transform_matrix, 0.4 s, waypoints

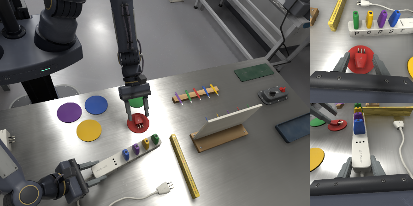R 658 93 875, -4 85 -53, 100 4 0, 44. L 534 305 892, 72 -12 -68, -15 -99 0, 58. Camera 849 43 1589, -40 41 -82, 50 85 19
right matrix: -0.025 0.999 -0.035 0.658 0.529 0.043 0.848 0.093 0.849 0.003 -0.529 0.875; gripper: 0.044
left matrix: 0.672 -0.154 0.724 0.534 -0.102 -0.988 -0.115 0.305 0.733 0.004 -0.680 0.892; gripper: 0.058

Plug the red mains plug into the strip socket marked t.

right matrix: -0.028 0.999 -0.036 0.658 0.527 0.045 0.848 0.093 0.849 0.005 -0.528 0.875; gripper: 0.034
left matrix: 0.672 -0.152 0.724 0.539 -0.102 -0.988 -0.114 0.304 0.733 0.003 -0.680 0.872
